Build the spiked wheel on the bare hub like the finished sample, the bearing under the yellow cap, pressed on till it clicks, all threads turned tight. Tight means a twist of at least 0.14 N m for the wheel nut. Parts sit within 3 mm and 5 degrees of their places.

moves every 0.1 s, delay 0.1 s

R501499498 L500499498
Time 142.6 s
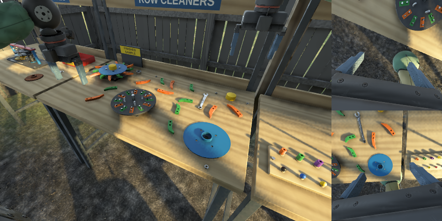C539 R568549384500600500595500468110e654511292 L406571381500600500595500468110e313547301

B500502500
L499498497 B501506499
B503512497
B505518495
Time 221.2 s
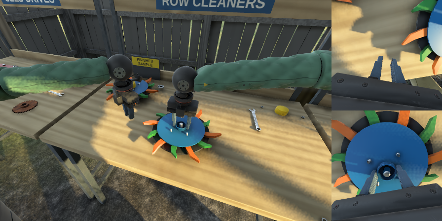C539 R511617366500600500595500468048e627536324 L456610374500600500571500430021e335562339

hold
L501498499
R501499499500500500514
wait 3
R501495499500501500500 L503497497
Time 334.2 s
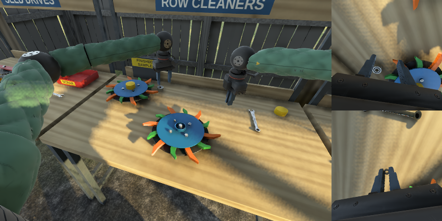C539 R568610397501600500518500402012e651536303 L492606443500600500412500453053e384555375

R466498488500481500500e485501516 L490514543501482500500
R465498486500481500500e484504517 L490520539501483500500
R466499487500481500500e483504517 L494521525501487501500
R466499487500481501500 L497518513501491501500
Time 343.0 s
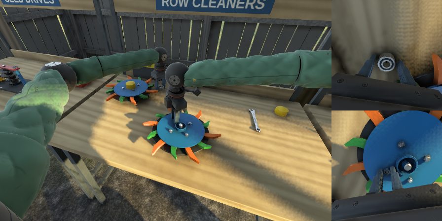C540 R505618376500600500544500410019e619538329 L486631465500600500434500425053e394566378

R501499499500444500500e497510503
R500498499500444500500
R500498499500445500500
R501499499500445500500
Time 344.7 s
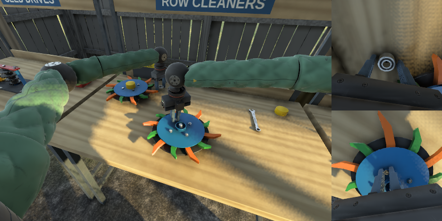C540 R505618376500600501596500528012e620542329 L486631465500600500434500425053e394566378

R500499499500555500500e496498502
R500499499500555500500
R500499499501553500500
R500499499501554500500
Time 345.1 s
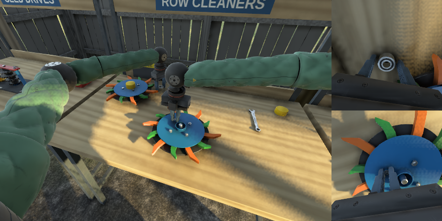C540 R505618376501600500591499460012e619540329 L486631465500600500434500425053e394567378

R500499499500555501500e498499501
R500499499501555501500
R500499499501554500500
R500499499501554500500
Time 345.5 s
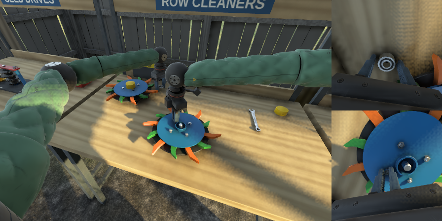C540 R505618376500600500524500403012e619537329 L486631465500600500434500425053e394566378

R500499499501555500500e495496502
R500498499500555500500
R500498499500554500500
R500498499501553500500
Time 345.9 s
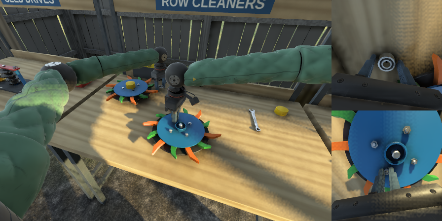C540 R505618376500600500445500416012e618534329 L486631465500600500434500425053e394566378

R500498499501554500500e494495502
R500498499501554500500
R500498499501554500500
R500498499501553500500
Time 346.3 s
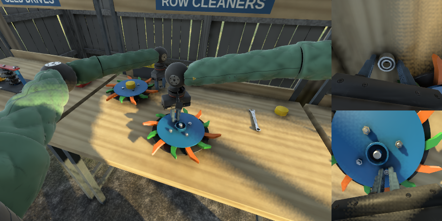C540 R505618376500600500402500483012e617530328 L486631465500600500434500425053e394566378

R500498499501555500500e494494502
R500498499500555500500
R500498499500555500500
R500498499501554500500e494493501
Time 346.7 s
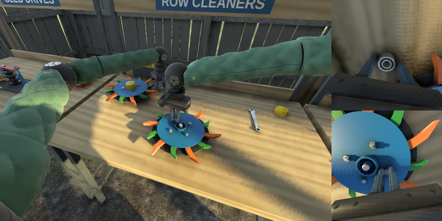C540 R505618376501600500414500551012e616526328 L486631465500600500434500425053e393566378

R501498499501551500500
R501498499501538500500
R501498499500522500510
R501498499500511500507
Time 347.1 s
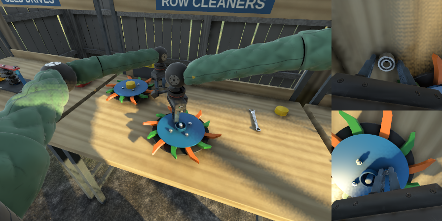C540 R505618376501600500477500597012e614522327 L486631465500600500434500425053e394566378

hold
hold
R500499499500496500500
R500499499500477500500
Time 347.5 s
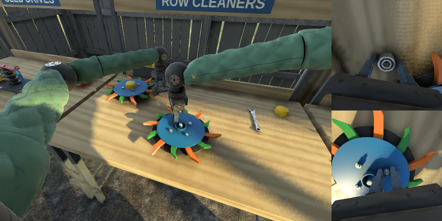C540 R505618376501600500487500599019e614521327 L486631465500600500434500425053e394566378

R500499499500456500500e501514504
R501499499500447500500
R501498498500445500500
R501499498500444500500
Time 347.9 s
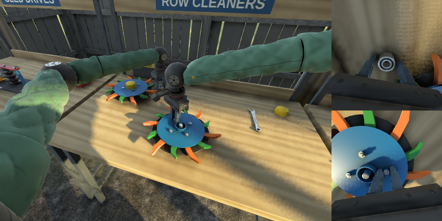C540 R505618377501600500437500578019e615524328 L486631465500600500434500425053e394566378

R500498499500445500500e502516503
R500499499500445500500
R500498499500445500500
R501498499500445500500e500513503
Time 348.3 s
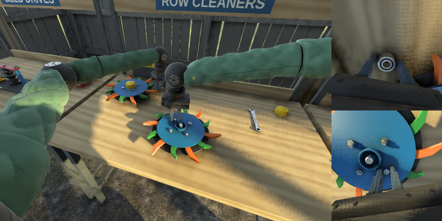C540 R505618376501600500401501516019e617529328 L486631465500600500434500425053e394566378

R501499498500445500500
R500499498500445500500
R500499499500445500500
R501498499500445500500e501513502
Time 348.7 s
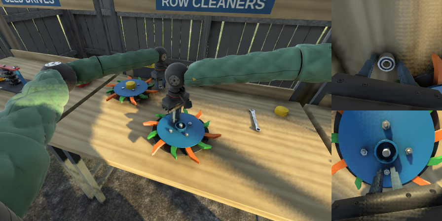C540 R505618376501600500429501430019e618533328 L486631465500600500434500425053e394566378

R501499498500445500500
R500499498500445500500
R500499499499445500500e498511503
R500498499499444500500
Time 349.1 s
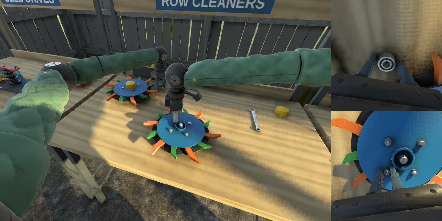C540 R505618376500600501494501400019e619537329 L486631465500600500434500425053e394566378

R501498499500445500500
R501499499500444500500e500511502
R501499499500445500500
R500498499500445500500
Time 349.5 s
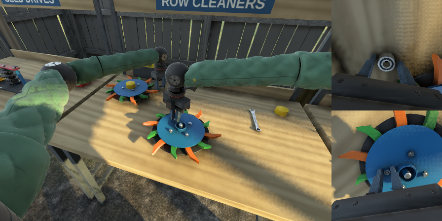C540 R505618376500600500577500436019e619540329 L486631465500600500434500425053e394566378

R500498498500445500500e499511502
R501498499500445500500
R501499499500449500500e498508502
R501499498500467500500
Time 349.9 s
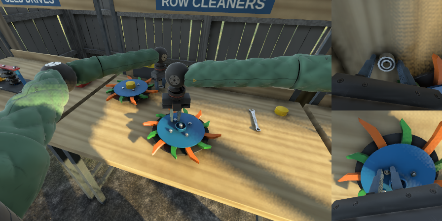C540 R505618377500600500599500513019e620542329 L486631465500600500434500425053e394566378

hold
R500499499500498500500
R500499499
hold
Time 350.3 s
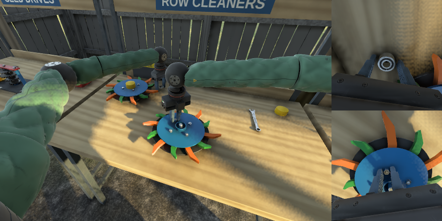C540 R505618376500600500591500542019e620542329 L486631465500600500434500425053e394566378

R501498499500501500481
hold
hold
hold
